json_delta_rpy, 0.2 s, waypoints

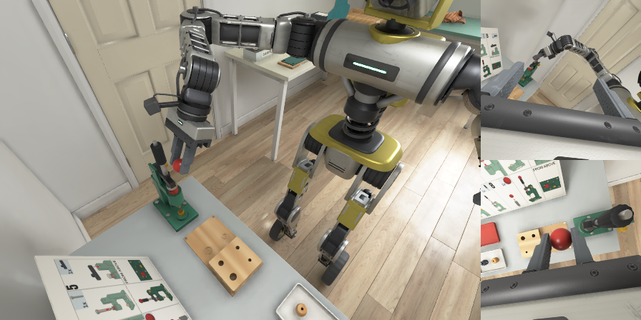R 515 -211 307, 44 -2 -90, -5 -100 -1, 31. L 359 226 529, 25 -97 -7, -88 -25 41, 110. Camera 684 157 700, -50 -50 -71, -70 71 -1

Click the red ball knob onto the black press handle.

{"right": {"position": {"x": -9.2, "y": -30.9, "z": 43.0}, "rotation": {"roll": -0.4, "pitch": 0.2, "yaw": -4.5}, "grip": 0.00}, "left": {"position": {"x": -0.1, "y": -0.2, "z": 0.0}}}
